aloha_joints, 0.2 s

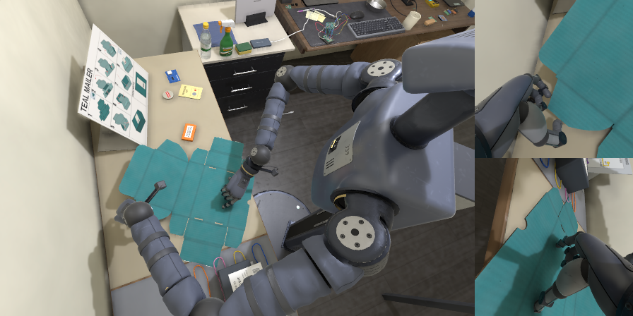R joints 53 21 -107 106 10 -37 8, 357 91 832, 49 11 -87, -19 98 2, 75, tips 15 -15 122, 16 105 124, 6 44 74, -10 40 66, -22 39 59. L joints 57 50 -74 81 57 -54 29, 593 307 887, -19 3 -98, -97 11 19, 28, tips 16 -17 106, 16 -77 107, 6 -44 74, -9 -40 66, -22 -39 59. Torso joints 798. Base. Camera 313 380 1747, 6 -44 -90, -92 -38 12
[0.986, 0.869, -1.296, 1.415, 1.003, -0.935, 0.514, 0.29, 0.016, -0.017, 0.106, 0.016, -0.077, 0.107, 0.006, -0.044, 0.074, -0.009, -0.040, 0.066, -0.022, -0.039, 0.059, 0.917, 0.367, -1.867, 1.852, 0.174, -0.642, 0.142, 0.78, 0.015, -0.015, 0.122, 0.016, 0.105, 0.124, 0.006, 0.044, 0.074, -0.010, 0.040, 0.066, -0.022, 0.039, 0.059, 0.798, 0.000, 0.000, 0.000]

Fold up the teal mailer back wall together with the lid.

[0.989, 0.916, -1.291, 1.517, 1.012, -0.985, 0.542, 0.23, 0.016, -0.017, 0.106, 0.019, -0.064, 0.104, 0.006, -0.044, 0.075, -0.009, -0.040, 0.066, -0.021, -0.038, 0.060, 0.901, 0.356, -1.879, 1.809, 0.178, -0.635, 0.145, 0.63, 0.033, 0.008, 0.127, 0.025, 0.091, 0.127, 0.006, 0.044, 0.074, -0.010, 0.040, 0.067, -0.022, 0.039, 0.059, 0.796, 0.000, 0.000, 0.000]
